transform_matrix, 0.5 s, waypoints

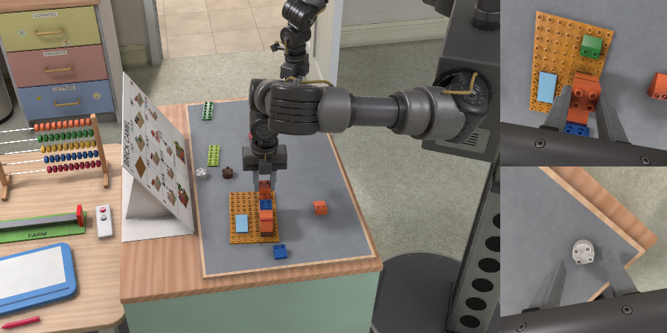R 577 -219 863, 0 0 -100, -18 -98 0, 48. L 499 299 913, 0 1 -100, -92 -38 0, 31. Base. Camera 93 1448 2035, 27 -71 -65, -94 -34 -2
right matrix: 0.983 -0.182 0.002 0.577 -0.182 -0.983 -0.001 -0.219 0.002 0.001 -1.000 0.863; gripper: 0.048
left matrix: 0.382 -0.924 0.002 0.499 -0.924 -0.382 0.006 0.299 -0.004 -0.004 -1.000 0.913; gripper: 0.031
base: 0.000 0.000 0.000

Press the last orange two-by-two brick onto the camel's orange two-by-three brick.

right matrix: 0.981 -0.192 -0.003 0.577 -0.192 -0.981 0.001 -0.219 -0.003 0.000 -1.000 0.863
left matrix: 0.391 -0.920 0.001 0.499 -0.920 -0.391 0.005 0.299 -0.004 -0.003 -1.000 0.907; gripper: 0.000
base: 0.000 0.000 -0.001
